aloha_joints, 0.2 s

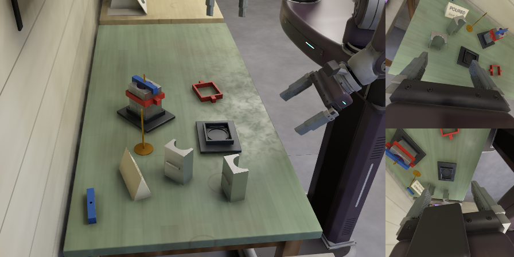R joints 1 -2 17 132 33 32 55, 326 -126 323, 10 29 -95, -99 -9 -13, 94. L joints 63 -3 58 131 105 47 15, 279 273 230, 68 -22 -70, -2 -96 28, 94. Torso joints 836. Base. Camera 717 987 767, -21 -78 -60, -97 24 3
[1.106, -0.047, 1.018, 2.280, 1.825, 0.823, 0.258, 1.00, 0.012, -0.040, 0.293, 2.308, 0.583, 0.560, 0.952, 1.00, 0.836, 0.000, 0.000, 0.000]

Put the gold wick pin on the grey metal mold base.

[1.105, -0.046, 1.018, 2.278, 1.825, 0.823, 0.259, 1.00, 0.011, -0.039, 0.293, 2.307, 0.583, 0.560, 0.954, 0.97, 0.836, 0.000, 0.000, 0.000]
